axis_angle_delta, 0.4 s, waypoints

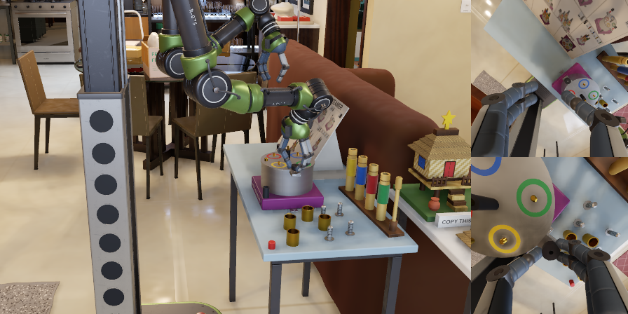R 438 -29 913, 4 -3 -100, 74 -67 5, 19, tips 0 -18 145, 12 18 146, -12 17 146. L 410 278 1121, 0 0 -100, 69 -72 0, 36, tips 0 27 145, 12 -26 147, -12 -26 147. Base. Camera 103 -1559 1501, 9 94 -34, 100 -9 1

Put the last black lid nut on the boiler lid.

right position: 0.0 0.0 -0.2; gripper: 0.3; thumb: 0.0 1.1 -0.3; index: 0.0 -1.1 -0.4; middle: 0.0 -0.9 -0.3
left position: 0.0 0.0 0.0; gripper: 3.6; thumb: 0.0 0.0 0.0; index: 0.0 0.0 0.0; middle: 0.0 -0.1 -0.1
base: 0.0 0.0 0.0
